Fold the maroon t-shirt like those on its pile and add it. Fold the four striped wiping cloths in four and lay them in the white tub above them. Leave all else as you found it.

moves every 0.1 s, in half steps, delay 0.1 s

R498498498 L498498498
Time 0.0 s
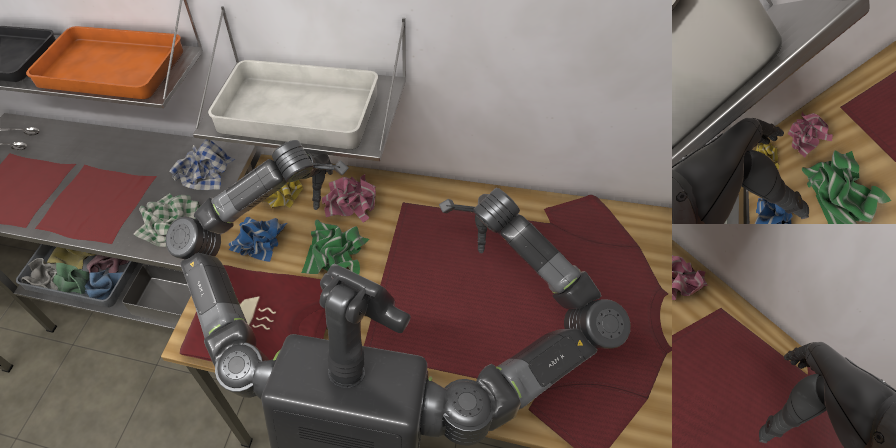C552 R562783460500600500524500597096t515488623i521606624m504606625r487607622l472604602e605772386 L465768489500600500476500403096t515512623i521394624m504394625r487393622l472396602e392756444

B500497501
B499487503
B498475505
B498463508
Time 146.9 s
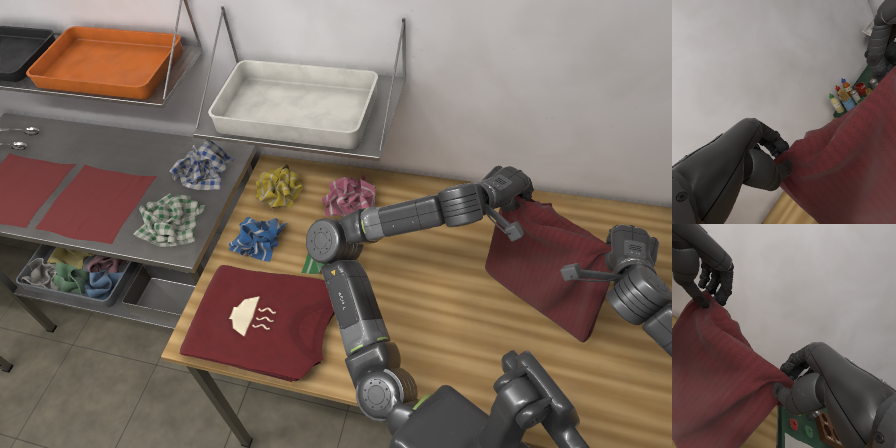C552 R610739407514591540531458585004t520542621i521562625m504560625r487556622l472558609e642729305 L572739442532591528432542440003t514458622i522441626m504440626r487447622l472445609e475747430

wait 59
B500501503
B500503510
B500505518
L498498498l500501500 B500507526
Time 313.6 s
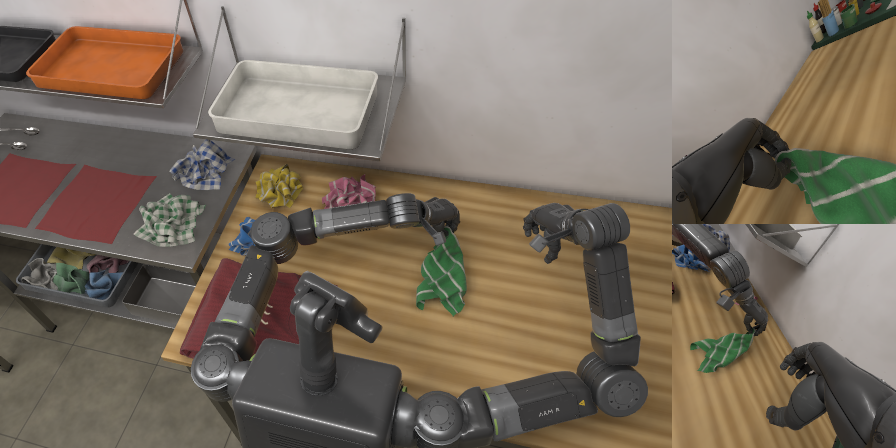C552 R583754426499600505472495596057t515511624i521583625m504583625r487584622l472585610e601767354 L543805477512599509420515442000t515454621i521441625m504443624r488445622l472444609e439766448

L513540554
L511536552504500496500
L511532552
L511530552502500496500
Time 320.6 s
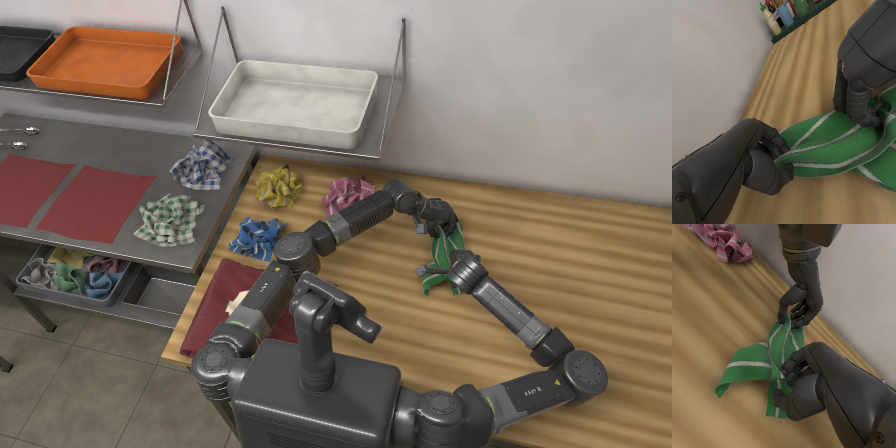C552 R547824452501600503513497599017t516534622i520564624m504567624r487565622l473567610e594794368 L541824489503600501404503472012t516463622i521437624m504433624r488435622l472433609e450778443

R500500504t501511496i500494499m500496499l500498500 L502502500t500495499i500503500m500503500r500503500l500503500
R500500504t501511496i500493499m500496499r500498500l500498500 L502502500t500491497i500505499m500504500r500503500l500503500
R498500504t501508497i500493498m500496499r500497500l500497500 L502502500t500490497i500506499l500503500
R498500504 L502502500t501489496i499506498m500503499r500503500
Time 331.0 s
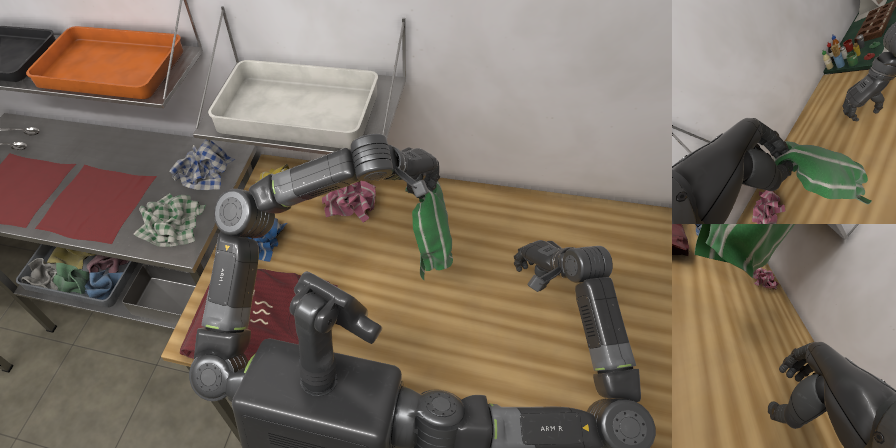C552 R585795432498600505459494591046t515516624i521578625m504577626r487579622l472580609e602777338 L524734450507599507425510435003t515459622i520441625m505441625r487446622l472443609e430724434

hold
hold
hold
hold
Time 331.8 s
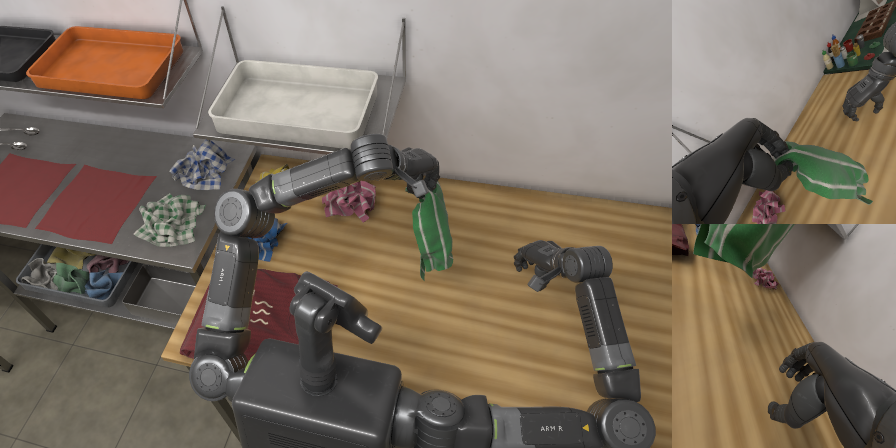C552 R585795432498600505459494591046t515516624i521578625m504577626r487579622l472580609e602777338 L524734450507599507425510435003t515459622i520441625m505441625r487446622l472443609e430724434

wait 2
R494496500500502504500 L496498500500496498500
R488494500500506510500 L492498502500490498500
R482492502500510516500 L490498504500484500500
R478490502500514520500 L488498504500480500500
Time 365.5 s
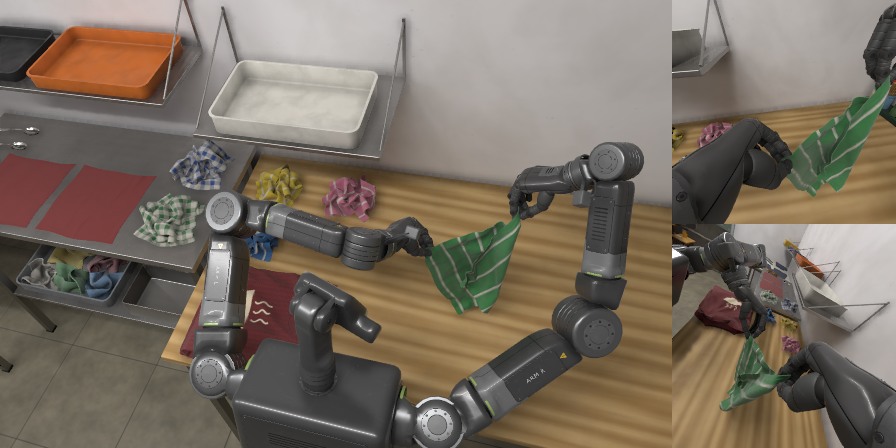C552 R574740433483598495418489556000t514546621i522557626m504551624r487550622l472552610e592750373 L525761429553585496486504401000t516456622i521443625m505445624r487448622l473445610e424730439

R520524480504498496500 L497460444506492526500
R520526480506498496500 L499460442506492526500
R520526482506498496500e516518468 L501462440506492526500e553446435
R518526482504500496500 L503464440506492526500e545436421
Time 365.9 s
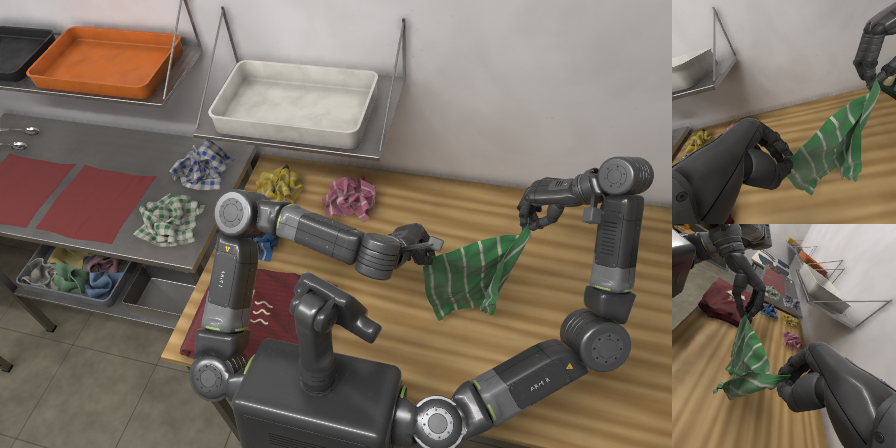C552 R579745429486599498417489555000t514546621i522557626m504551624r487550622l472552610e595754368 L524754419537593502490506401000t516456622i521443625m505445624r487448622l473446610e433719428

R512522484504500496500 L503470448504494522500e533438418
R506516486 L503476460504494514500e521452432
R502508492 L500486478502496508500e513476460
Le508492484
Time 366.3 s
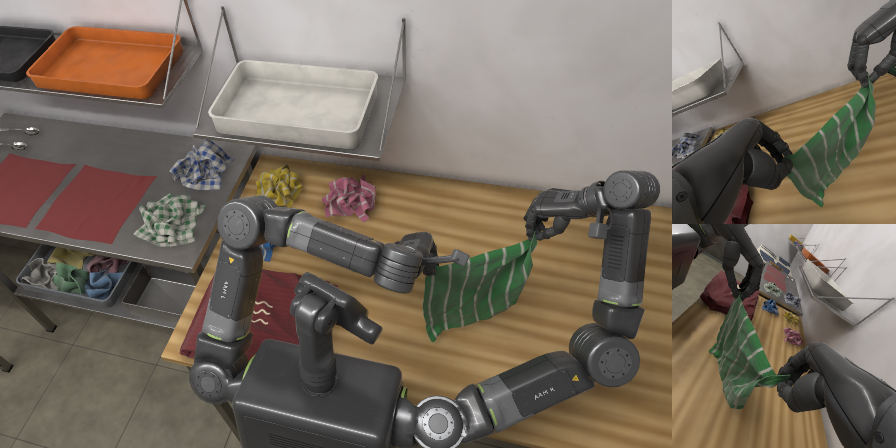C552 R582749427487599500417490555000t514546621i522557626m504551624r487550622l472552610e597756363 L525749410526596505494507400000t516456622i521443625m505445624r487448622l473446610e438709415

R498498500t503513495r500499500
hold
Rl501499500
Rt503513494i498485494
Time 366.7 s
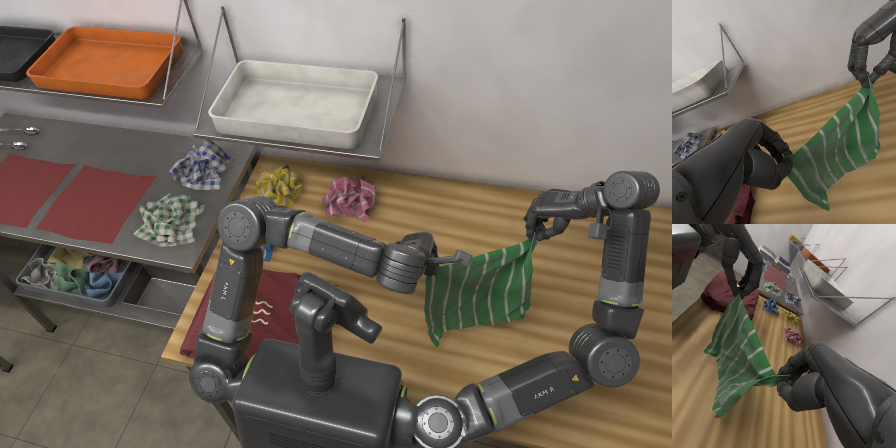C552 R582749427487599500417490555000t514547622i522557626m504551624r487549622l472552610e597756363 L525749411525597505494507400000t516456622i521443625m505445624r487448622l473446610e438709415

Rm500498499
hold
R496496498 L496498498
hold
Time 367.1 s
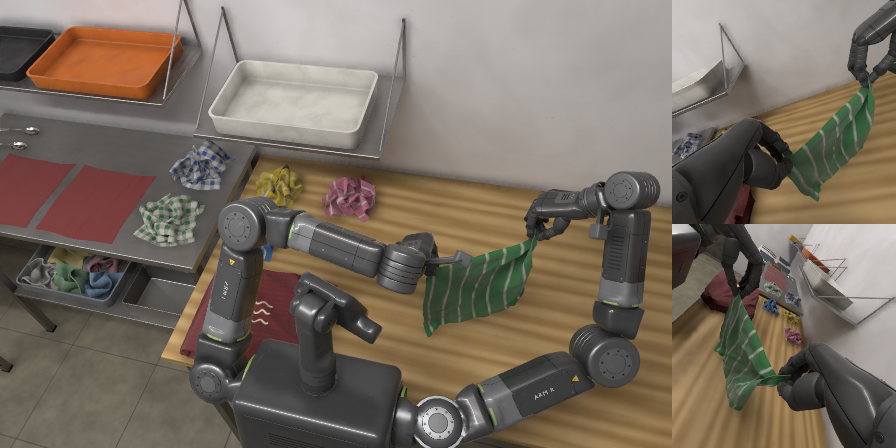C552 R582749427487599500417490555000t514547621i521557626m504551623r487549622l473551610e597756363 L525749410525597505494507400000t516456622i521443625m505445624r487448622l473446610e438709415

hold
hold
hold
hold
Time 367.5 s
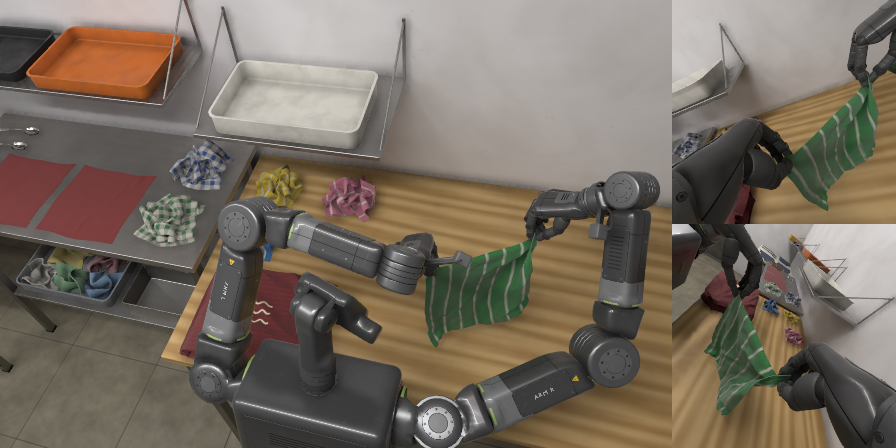C552 R582749427487599500417490555000t514547621i521557626m504551623r487549622l473551610e597756363 L525749410525597505494507400000t516456622i521443625m505445624r487448622l473446610e438709415

hold
hold
hold
hold
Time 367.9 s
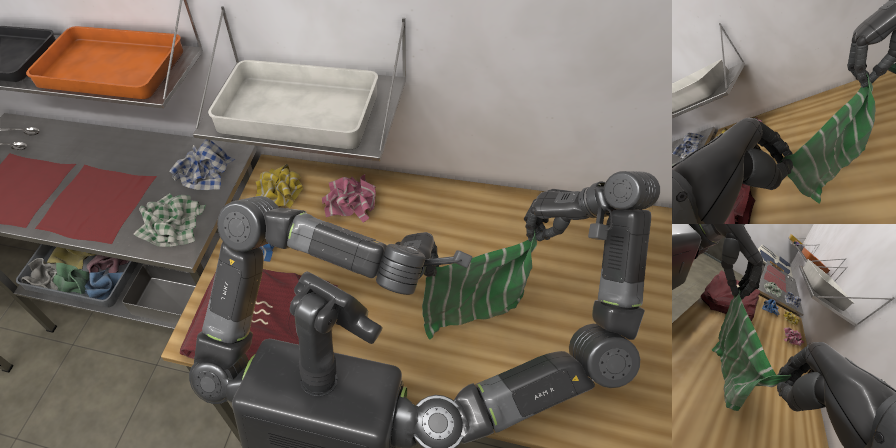C552 R582749427487599500417490555000t514547621i521557626m504551623r487549622l473551610e597756363 L525749410526597505494507400000t516456622i521443625m505445624r487448622l473446610e438709415

hold
hold
hold
hold
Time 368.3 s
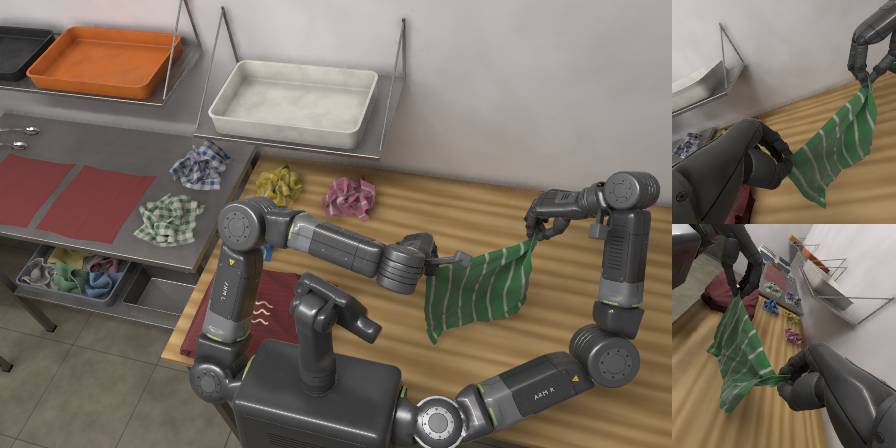C552 R582749427487599500417490555000t514547621i521557626m504551623r487549622l473551610e597756363 L525749410526597505494507400000t516456622i521443625m505445624r487448622l473446610e438709415

hold
hold
hold
hold
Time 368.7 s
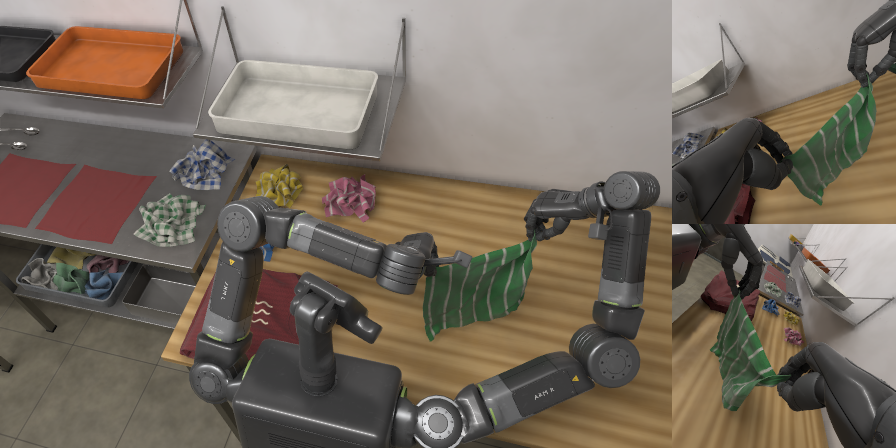C552 R582749427487599500417490555000t514547621i521557626m504551623r487549622l473551610e597756363 L525749410526597505494507400000t516456622i521443625m505445624r487448622l473446610e438709415

hold
hold
hold
hold
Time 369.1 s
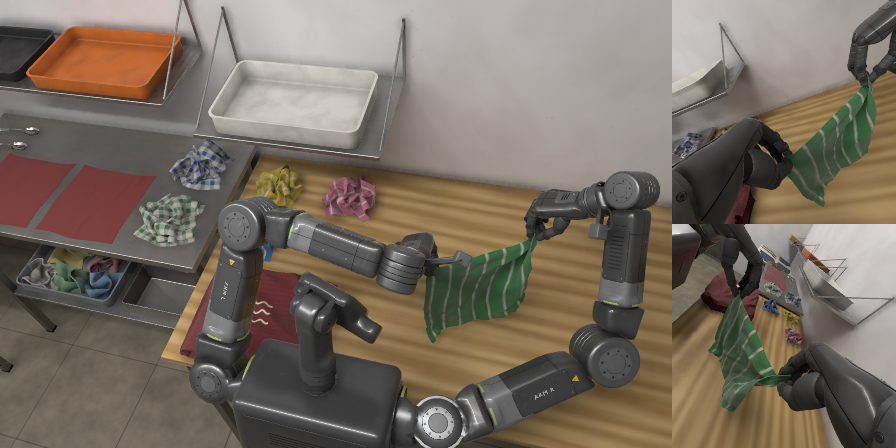C552 R582749427487599500417490555000t514547621i521557626m504551623r487549622l473551610e597756363 L525749410526597505494507400000t516456622i521443625m505445624r487448622l473446610e438709415

hold
hold
hold
hold
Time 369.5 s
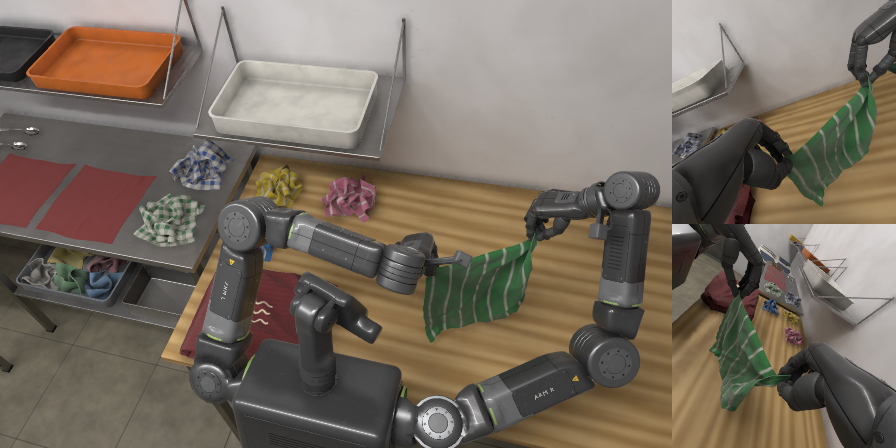C552 R582749427487599500417490555000t514547621i521557626m504551623r487549622l473551610e597756363 L525749410526597505494507400000t516456622i521443625m505445624r487448622l473446610e438709415

hold
hold
hold
hold
hold
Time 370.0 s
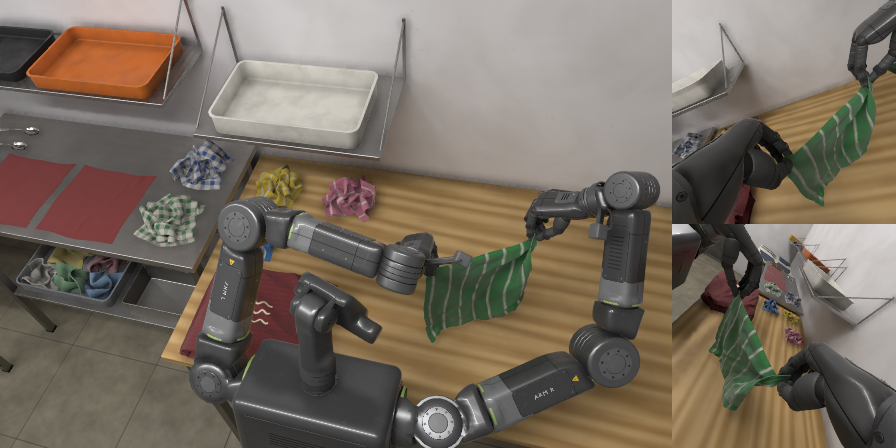C552 R582749427487599500417490555000t514547621i521557626m504551623r487549622l473551610e597756363 L525749410526597505494507400000t516456622i521443625m505445624r487448622l473446610e438709415

hold
hold
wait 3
R498512500502500498500 L496512500e496496496
R496530502504500498500 L496530502e496498500
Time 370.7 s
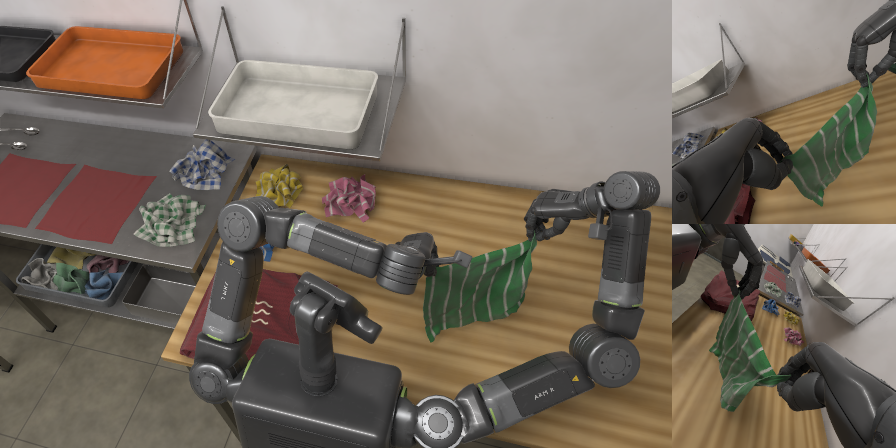C552 R582749427487599500417490555000t514547621i521557626m504551623r487549622l473551610e597757363 L525750410526597505494507400000t516456622i521443625m505445624r487448622l473446610e438708415

R496552508506500496500 L494550508e498506510
R494562514506500496500 L492562514e502516522
R492566518508502494500 L490568520e502520526
R490564522508502494500 L488564524e500520526
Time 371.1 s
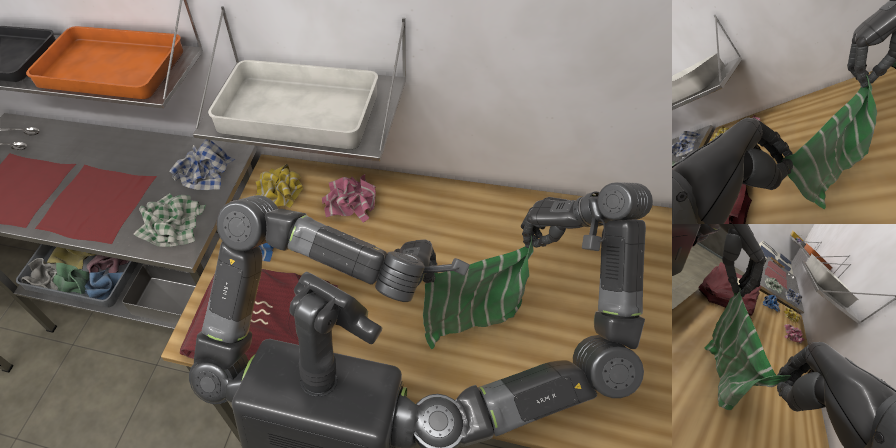C552 R581760429490599504417490555000t514547621i521557626m504551623r487549622l473551610e600763358 L524760412525597505494507400000t516456622i521443625m505445624r487448622l473446610e438711418

R490558526508500494500 L488560526500498500500
R488556532508500496500 L486556532500496500500
R485554540508502496500 L483556538500496500500
R485552544508502496500 L483552546500496500500e493534538
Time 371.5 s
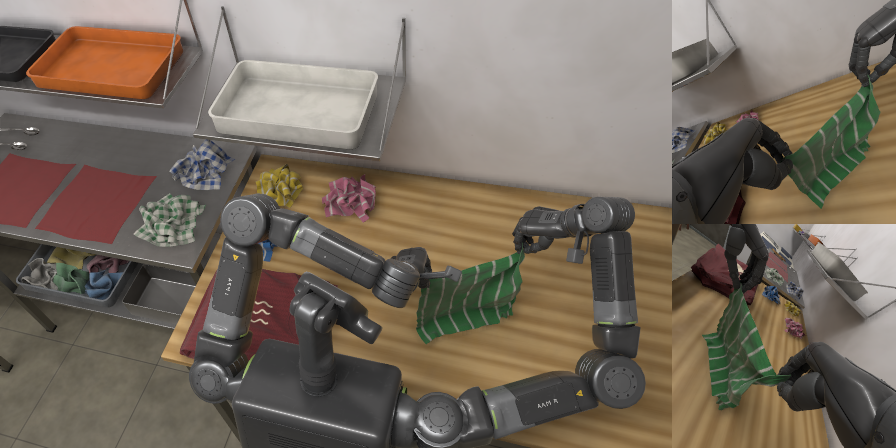C552 R579772435493599509417489554000t514547622i521558626m504551624r487549622l473551610e600768356 L522772419525597506495507400000t516456622i521443625m505445624r487448622l473446610e437715423

R483550550508500494500 L483550550500496498500
R481548554506500494500 L481548556500496500500
R479546556506502494500 L479546558500496500500
R479544558508502494500 L479546558500494500500
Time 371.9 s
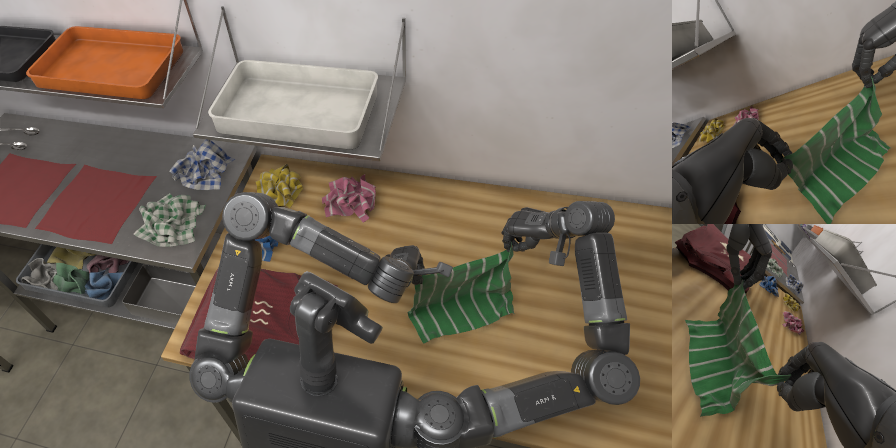C552 R576783446497599513417490554000t514547622i521558626m504551624r487549622l473551610e599771361 L519783429525597506498507400000t516456622i521443625m505445624r487448622l473446610e434721431

R479544558508502494500 L479544560
R481542560508500496500 L479542560502496500500
R481542558510502496500 L479542560502496500500
R481542558512502496500 L479540558502494500500e486520518
